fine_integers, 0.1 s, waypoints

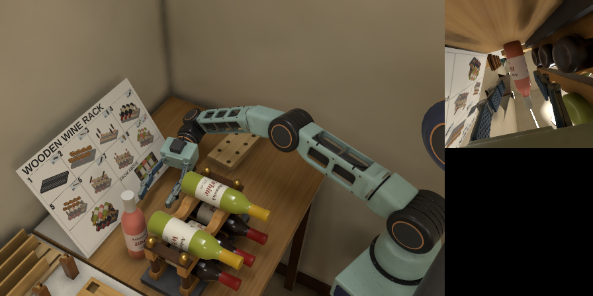R 568 336 98, -47 87 -11, -88 -47 1, 69. Base. Camera -145 724 1070, 53 -47 -71, -65 -76 0
56818,33625,9840,-16628,10028,14937,6909,0,0,0

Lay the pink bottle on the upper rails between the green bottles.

55974,35669,9848,-16689,10034,14877,6910,15,-41,-2
